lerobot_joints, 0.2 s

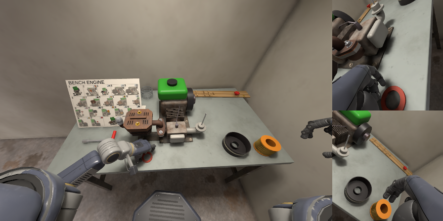R joints 103 74 -40 110 95 -106 -7, 299 -434 301, 0 -1 -100, 98 17 0, 44, tips 15 17 124, 23 76 125, 6 76 125, -10 40 66, -22 39 60. L joints 92 48 -121 127 41 -58 2, 326 127 14, -3 -4 -100, -74 68 0, 38, tips 15 -10 114, 15 -83 115, 6 -44 74, -10 -40 66, -22 -39 60. Torso joints 490. Base. Head 5 47. Camera 111 6 611, 68 5 -73, 8 -100 0
{"right_j1.pos": 102.7, "right_j2.pos": 73.5, "right_j3.pos": -39.5, "right_j4.pos": 110.1, "right_j5.pos": 95.4, "right_j6.pos": -105.9, "right_j7.pos": -7.3, "right_grip.pos": 46, "right_thumb_x.pos": 14.8, "right_thumb_y.pos": 17.2, "right_thumb_z.pos": 124.3, "right_index_x.pos": 23.5, "right_index_y.pos": 76.1, "right_index_z.pos": 125.2, "right_middle_x.pos": 6.4, "right_middle_y.pos": 76.4, "right_middle_z.pos": 124.8, "right_ring_x.pos": -10.0, "right_ring_y.pos": 40.0, "right_ring_z.pos": 65.9, "right_little_x.pos": -21.5, "right_little_y.pos": 38.7, "right_little_z.pos": 59.8, "left_j1.pos": 92.0, "left_j2.pos": 48.2, "left_j3.pos": -121.0, "left_j4.pos": 126.6, "left_j5.pos": 41.3, "left_j6.pos": -58.0, "left_j7.pos": 2.4, "left_grip.pos": 40, "left_thumb_x.pos": 14.7, "left_thumb_y.pos": -10.4, "left_thumb_z.pos": 113.8, "left_index_x.pos": 14.8, "left_index_y.pos": -83.3, "left_index_z.pos": 114.7, "left_middle_x.pos": 5.8, "left_middle_y.pos": -43.7, "left_middle_z.pos": 74.3, "left_ring_x.pos": -9.8, "left_ring_y.pos": -40.2, "left_ring_z.pos": 66.0, "left_little_x.pos": -21.6, "left_little_y.pos": -39.2, "left_little_z.pos": 60.0, "t1.pos": 490.2, "forward.pos": 0.0, "left.pos": 0.0, "turn_left.pos": 0.0, "pan.pos": 4.6, "tilt.pos": 47.0}

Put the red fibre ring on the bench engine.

{"right_j1.pos": 102.7, "right_j2.pos": 73.5, "right_j3.pos": -39.5, "right_j4.pos": 110.1, "right_j5.pos": 95.4, "right_j6.pos": -105.9, "right_j7.pos": -7.3, "right_grip.pos": 46, "right_thumb_x.pos": 15.0, "right_thumb_y.pos": 17.1, "right_thumb_z.pos": 124.3, "right_index_x.pos": 24.3, "right_index_y.pos": 75.7, "right_index_z.pos": 124.8, "right_middle_x.pos": 6.7, "right_middle_y.pos": 77.0, "right_middle_z.pos": 124.7, "right_ring_x.pos": -10.1, "right_ring_y.pos": 40.0, "right_ring_z.pos": 65.8, "right_little_x.pos": -21.3, "right_little_y.pos": 38.7, "right_little_z.pos": 59.8, "left_j1.pos": 92.9, "left_j2.pos": 48.0, "left_j3.pos": -123.2, "left_j4.pos": 125.3, "left_j5.pos": 40.3, "left_j6.pos": -55.9, "left_j7.pos": 1.7, "left_grip.pos": 38, "left_thumb_x.pos": 14.7, "left_thumb_y.pos": -12.4, "left_thumb_z.pos": 110.8, "left_index_x.pos": 14.8, "left_index_y.pos": -81.3, "left_index_z.pos": 111.7, "left_middle_x.pos": 6.4, "left_middle_y.pos": -43.1, "left_middle_z.pos": 74.9, "left_ring_x.pos": -9.8, "left_ring_y.pos": -40.2, "left_ring_z.pos": 65.9, "left_little_x.pos": -21.4, "left_little_y.pos": -39.3, "left_little_z.pos": 60.0, "t1.pos": 490.3, "forward.pos": 0.1, "left.pos": 0.0, "turn_left.pos": 0.0, "pan.pos": 4.6, "tilt.pos": 47.0}
